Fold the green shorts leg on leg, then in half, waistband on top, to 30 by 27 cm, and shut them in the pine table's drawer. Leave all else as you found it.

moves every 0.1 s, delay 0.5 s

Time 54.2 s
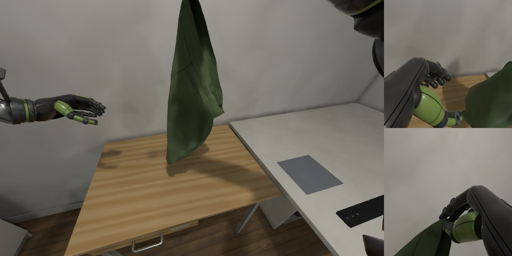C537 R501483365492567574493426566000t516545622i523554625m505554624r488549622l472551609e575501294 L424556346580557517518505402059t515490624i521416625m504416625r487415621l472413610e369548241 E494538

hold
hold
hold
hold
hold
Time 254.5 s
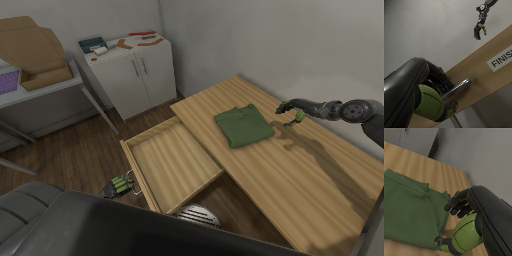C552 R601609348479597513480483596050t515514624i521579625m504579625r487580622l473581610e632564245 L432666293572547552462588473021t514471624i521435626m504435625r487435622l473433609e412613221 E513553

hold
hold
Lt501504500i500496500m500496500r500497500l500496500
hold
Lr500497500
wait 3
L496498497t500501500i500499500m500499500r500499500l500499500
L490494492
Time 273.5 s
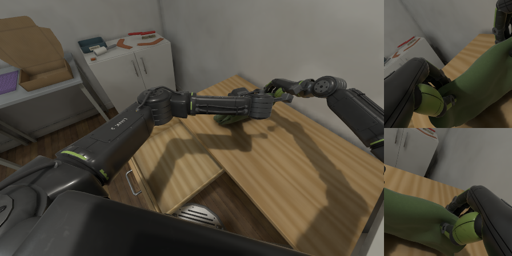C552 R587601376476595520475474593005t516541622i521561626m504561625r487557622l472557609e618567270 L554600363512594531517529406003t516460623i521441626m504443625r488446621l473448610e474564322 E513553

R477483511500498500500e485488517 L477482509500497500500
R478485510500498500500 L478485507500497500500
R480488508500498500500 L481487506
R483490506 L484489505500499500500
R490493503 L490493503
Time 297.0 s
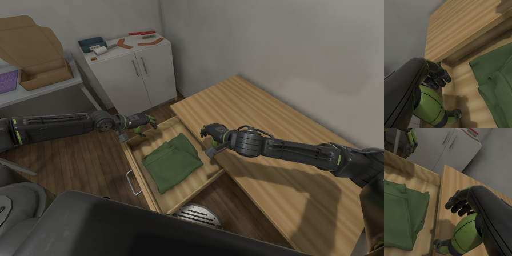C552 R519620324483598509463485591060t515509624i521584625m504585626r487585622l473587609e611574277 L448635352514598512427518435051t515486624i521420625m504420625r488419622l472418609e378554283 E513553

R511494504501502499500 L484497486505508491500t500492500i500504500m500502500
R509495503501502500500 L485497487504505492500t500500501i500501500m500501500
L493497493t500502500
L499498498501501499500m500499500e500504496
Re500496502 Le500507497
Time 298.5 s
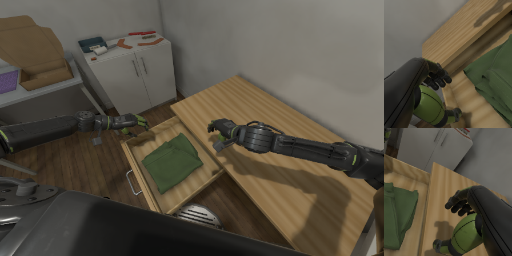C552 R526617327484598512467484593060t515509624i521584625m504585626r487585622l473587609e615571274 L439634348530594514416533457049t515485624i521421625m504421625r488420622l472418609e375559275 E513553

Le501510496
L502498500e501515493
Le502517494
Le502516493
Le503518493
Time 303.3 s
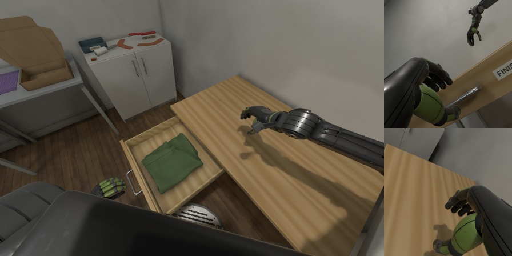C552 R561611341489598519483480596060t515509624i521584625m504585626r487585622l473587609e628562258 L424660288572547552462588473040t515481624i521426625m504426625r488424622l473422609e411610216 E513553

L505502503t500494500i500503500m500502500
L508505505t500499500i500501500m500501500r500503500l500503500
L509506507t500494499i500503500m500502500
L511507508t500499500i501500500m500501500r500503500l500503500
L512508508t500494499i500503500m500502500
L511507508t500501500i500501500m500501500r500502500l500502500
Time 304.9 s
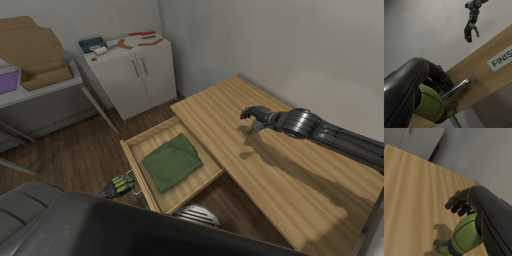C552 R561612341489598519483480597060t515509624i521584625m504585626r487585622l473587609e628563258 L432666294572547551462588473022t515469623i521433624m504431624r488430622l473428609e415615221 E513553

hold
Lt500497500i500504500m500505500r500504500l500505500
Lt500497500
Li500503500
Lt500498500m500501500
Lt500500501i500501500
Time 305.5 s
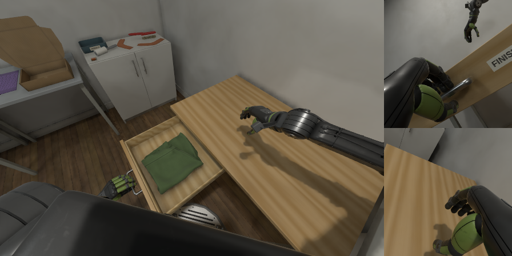C552 R561612341489598519483480597060t515509624i521584625m504585626r487585622l473587609e628563258 L432666294572547551462588473022t515471624i521434625m504434625r488434622l473431609e415615221 E513553

Lt500497500i500502500m500501500
Lt500499500m500502500r500503500l500501500
Lt500498500i501500500m500501500r500504500l500504500
Lt500493498i500503499m500502499
Lt500499500i500499500m499500500
Lt500494498i500503499m500502499
Lt501490496i500505498m500503499r500503500l500503500
Lt501486495i500508498m501504499
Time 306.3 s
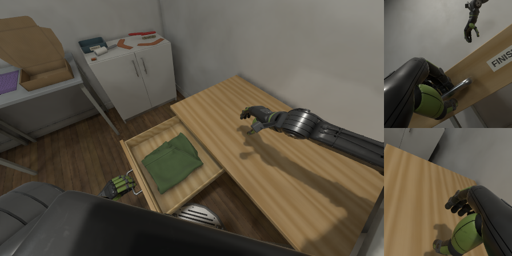C552 R561612341489598519483480597060t515509624i521584625m504585626r487585622l473587609e628563258 L432666294572547551462588473012t515467624i521440625m504439625r488440622l473437609e415615221 E513553

Lm500503499
Lr500504498
Lr500504498
Lt501488496i499505498
Lm500502500
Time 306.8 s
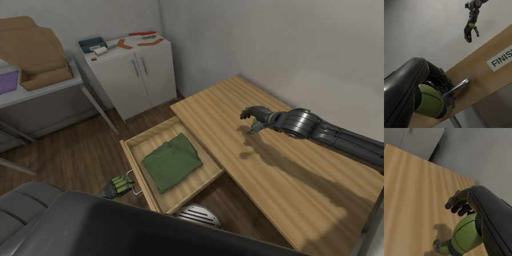C552 R561612341489598519483480597060t515509624i521584625m504585626r487585622l473587609e628563258 L432666294572547551462588473004t516462623i521443624m504442624r488443622l473442609e415615221 E513553

hold
L501498501
L505498503t501487496
L508498506m500502499r501502499
L511498507i500502500
L513497509i500503500
L514497510t501488495
L515497511
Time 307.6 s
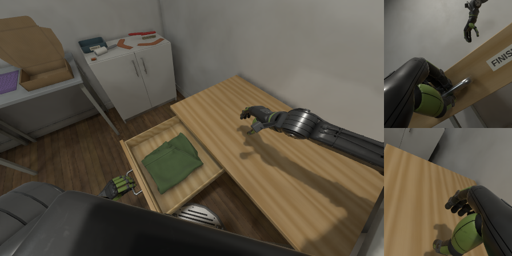C552 R561612341489598519483480597060t515509624i521584625m504585626r487585622l473587609e628563258 L433666294572547551462588473000t515460623i520447623m504445624r487446621l473443609e415615221 E513553

L516497511i500502499e503502500
L517497512
L518497513
L519498513
L520497514
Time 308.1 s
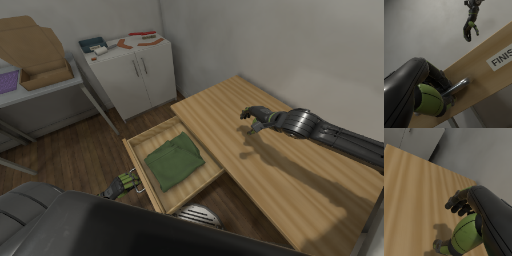C552 R561612341490598519483480597060t515509624i521584625m504585626r487585622l473587609e628563258 L439666298572546551462589473000t515460623i521448623m504446623r488446621l473443609e418616222 E513553

L520497514
L521497515
L522497515
L522497515
L522497516
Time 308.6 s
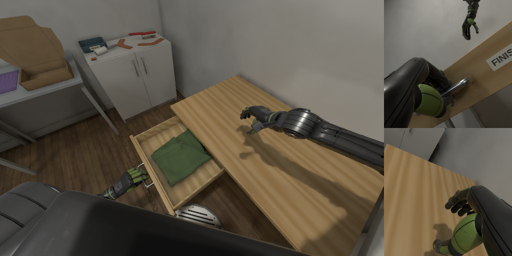C552 R561611341490598519483480597060t515509624i521584625m504585626r487585622l473587609e628562258 L448666305572546551462589473000t515459622i521448623m504446623r488446621l473443609e421619223 E513553

L523497516
L523498516e507504508
L523498516
L523497516
L523497516
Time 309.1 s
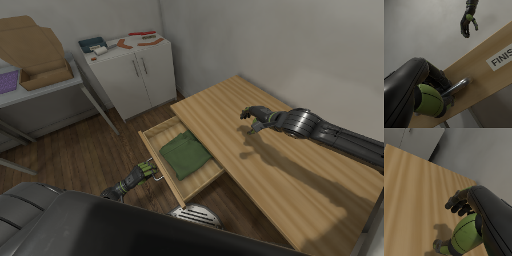C552 R561611341489598519483480597060t515509624i521584625m504585626r487585622l473587609e628563258 L459666312572546551462589473000t515459622i521448623m504446623r488446621l473443609e426622227 E513553

L523497516t501491498i500501500m500500501l500499500
R500499499 L523497516t502488496i500502499m500501500
L522498516t502488496
L522498515
L521497515t501489496
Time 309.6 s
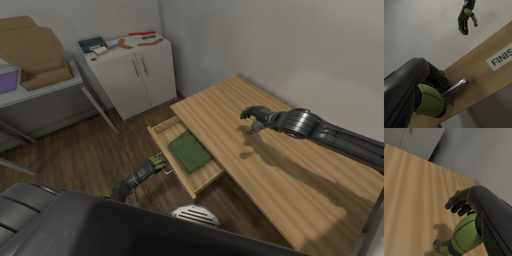C552 R561612341489598519484480597060t515509624i521584625m504585626r487585622l473587609e628563258 L470666321572546551462589473000t515459622i521448623m504446623r488446621l473443609e431624231 E513553

L521497514t500498500i500498501m500498501r499498501l500499500
L520497514t500501501i500497502m500497502
L519498514t500499500i500498501
L519498513t501490497i500502499m500501500r500501500
L518498512t502483494i500505498m500502499e506502510
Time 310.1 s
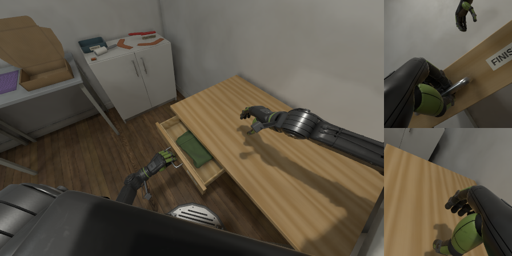C552 R560612341489598519484480597060t515509624i521584625m504585626r487585622l473587609e628563258 L481666328572546551462589473000t515459622i521448623m504447623r488446621l473442609e437627237 E513553

L517499511t502484494r500502499e505501509
L516498511
L515497510i499503499
L514496509
L513496509
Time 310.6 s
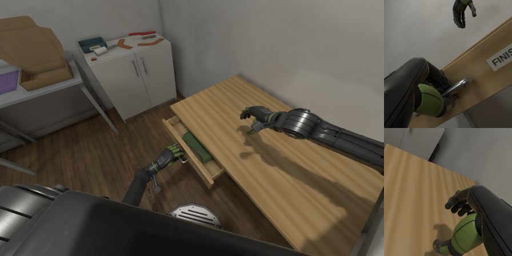C552 R560612341489598519483480597060t515509624i521584625m504585626r487585622l473587609e627563258 L490666335572546551462589473000t515462624i521447624m504446624r487445621l473441609e441628242 E513553

L512496508
L509497506
L505497503
hold
hold
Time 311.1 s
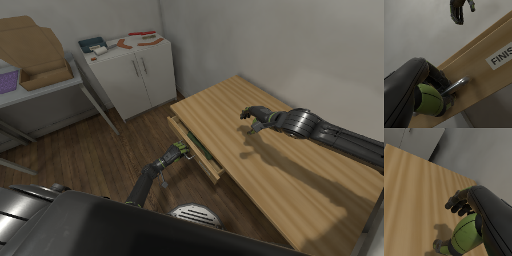C552 R560612341489598519483480597060t515509624i521584625m504585626r487585622l473587609e627563257 L498666340572546551462589473000t515459623i520448624m504448623r487447621l473441609e445629248 E513553

hold
L504496502
L506497504
L508497506
L509497506
L510497507
L511497508
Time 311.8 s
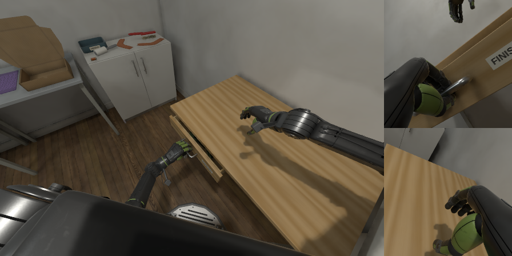C552 R560612341489598519483480597060t515509624i521584625m504585626r487585622l473587609e627563257 L500666342572547551462589473000t515458623i520448624m504448623r487447621l473441609e446629249 E513553

L511498508
L511498508
L510498507
L509498506500499501500
L508498506
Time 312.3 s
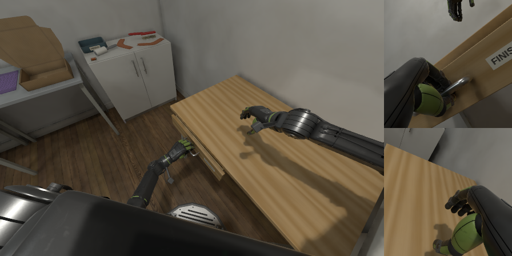C552 R560612341489598519484480597060t515509624i521584625m504585626r487585622l473587609e627563257 L504666345572546551462589473000t515458622i520448624m504448623r487447621l473441609e449629253 E513553

L507498505
hold
L502498501
hold
hold
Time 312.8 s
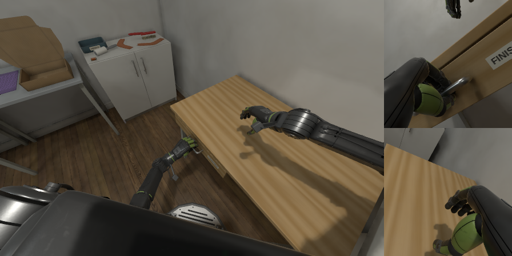C552 R560612341489598519484480597060t515509624i521584625m504585626r487585622l473587609e627563257 L509666348572547552462589473000t515458622i520448624m504448623r487447621l473441609e453628257 E513553

L503498502
L504498503
hold
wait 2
L502498501t502490496i500502499m500498501r500499500l500499500
L500498500t501498500i500496501m500494502r500495501l499497500
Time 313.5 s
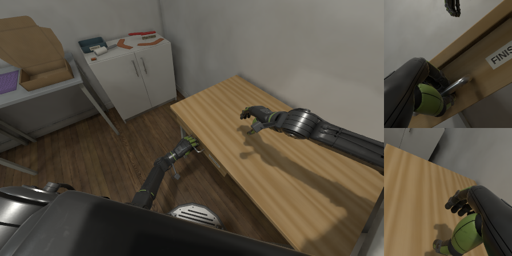C552 R560612341489598519483480597060t515509624i521584625m504585626r487585622l473587609e627563258 L510666349572546552462589473000t515458622i520449623m504449623r487447621l473441609e453628258 E513553

L499498499t500508501i501490501m500491502r500491501l499494500
L499498498t500511502i501489502m500488503r500491501
L499498498t500515501i501485502m500488502r500491500l500493500
L499499498t500509501m500486502r500495500l500496500
L499499499t500508500i500483501m500485501r500493500l500494500
L499499499t500504500i500484501m500484501
L500499499t500505500i500482501m500483501r500494500l500494500
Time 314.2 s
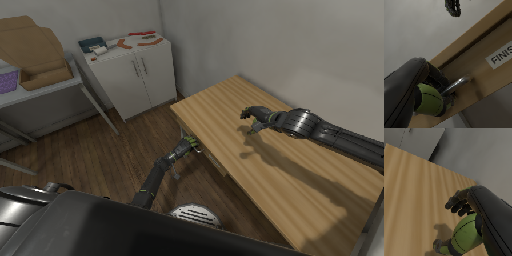C552 R560612341489598519483480597060t515509624i521584625m504585626r487585622l473587609e627563257 L509666349572547552462589473001t515462623i521445623m504446623r487441621l472437609e453628257 E513553

L500499499t500505500i500483501m499484501r500495500l500494500
Lt500505500i500484501m499485502r500496500
L500498500t500505500i500484501m499487502r500496500l500496500
L497497498t500503500
L494496495t500503500i500487500m500490501r500497500l500497500
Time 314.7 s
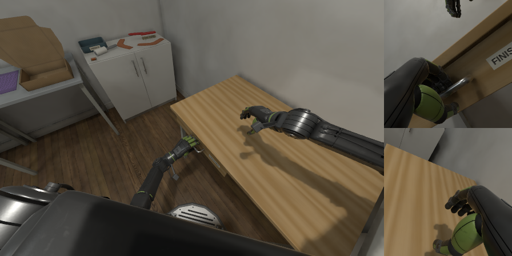C552 R560612341489598519484480597060t515509624i521584625m504585626r487585622l473587609e627563258 L508666348572547552462588473028t515475624i521433624m504432624r487431622l472429609e452628256 E513553

L492495493i500491500m500494501
L489494490t500501500i500497500m500495500r500498500l500498500
L486492488t501494500i500507501m500503500
L484491488t501487498i500513500m500508499r500498500l500498500e484499485
L484489489t500503500i500504500m500504500e479499486
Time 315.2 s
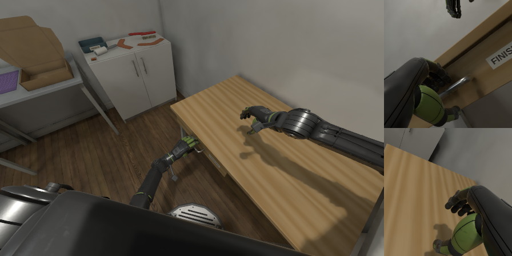C552 R560612341489598519483480597060t515509624i521584625m504585626r487585622l473587609e627563257 L506666347572547552462588473049t515482624i521417625m504418625r487424622l472422609e451629254 E513553

L483488489t500509501i500502500m500503500r500497500l500498500e476498486
L483487489500501500500r500498500e473496487
L482485490499501501500t500506500m501500500r500498500l500498500e471494488
L481485491498500502500e473494487
L481484491498500502500t500502500i500499500m500499500r500498500l500498500e477494487
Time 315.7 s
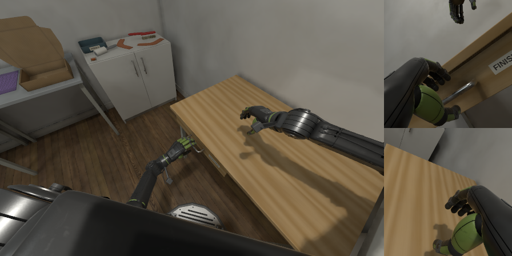C552 R560612341489598519484480597060t515509624i521584625m504585626r487585622l473587609e627563258 L500662342571547552462588473041t516475623i521420625m504419625r487421622l472419609e443628246 E513553

L481484493499500502500e480493488
L481483494499500502500t500502500i500498500m500498500l500498500
L482483495499500502500
L484484496499500502500i500498500m500498500r500499500
L484484497499500502500t500501500
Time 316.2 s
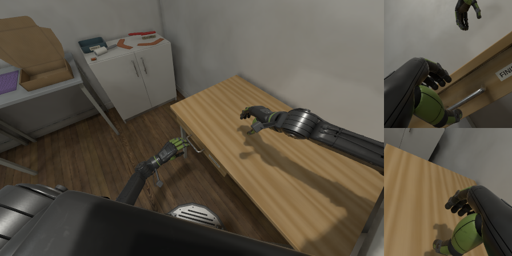C552 R560612341489598519484480597060t515509624i521584625m504585626r487585622l473587609e627563258 L490655337571550550459587471053t515487624i521419626m504419625r487419622l472417609e430626239 E513553

L484484498499500502500t500501500r500498500l500499500
L486486498499500501500
L487487499499500501500t500501500i500499500m500499500
L489488500499500501500
L491490500499500501500
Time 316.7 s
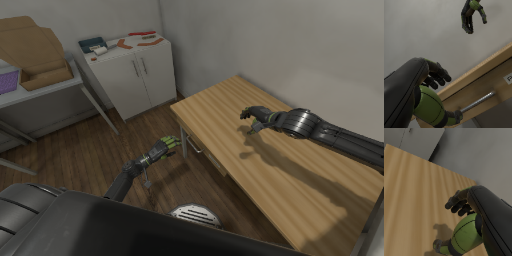C552 R560612341489598519483480597060t515509624i521584625m504585626r487585622l473587609e627563258 L482647334569554549456584469057t515489624i521417626m504417625r487417622l472414609e421622236 E513553

L494494500e491495501
hold
hold
hold
hold
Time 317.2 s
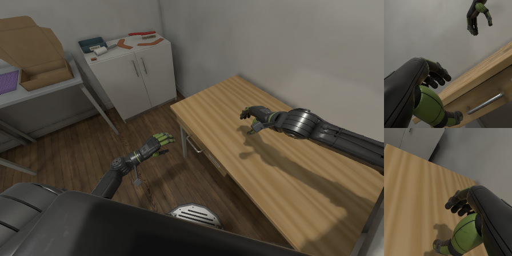C552 R560612341489598519483480597060t515509624i521584625m504585626r487585622l473587609e627563258 L474640334567557548454582467059t515490624i521416626m504416625r487416621l472413609e412618234 E513553

hold
hold
hold
hold
hold
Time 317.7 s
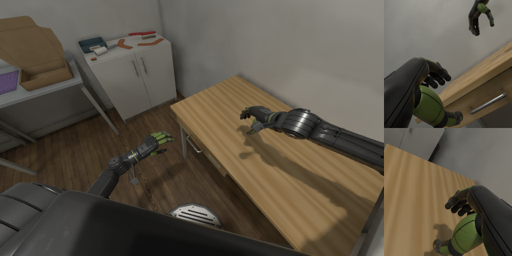C552 R560612341489598519484480597060t515509624i521584625m504585626r487585622l473587609e627563258 L473639334567557548453582467059t515490624i521416626m504416625r487416621l472413609e411617234 E513553

hold
hold
hold
hold
hold
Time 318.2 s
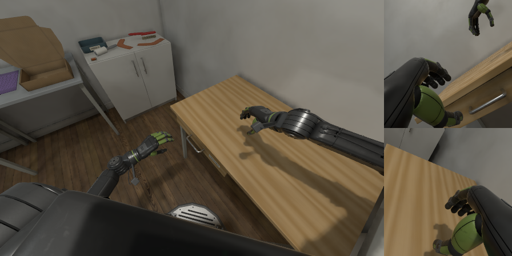C552 R560612341489598519483480597060t515509624i521584625m504585626r487585622l473587609e627563258 L473639334567557548453582467059t515490624i521416626m504416625r487416621l472413609e411617234 E513553

done
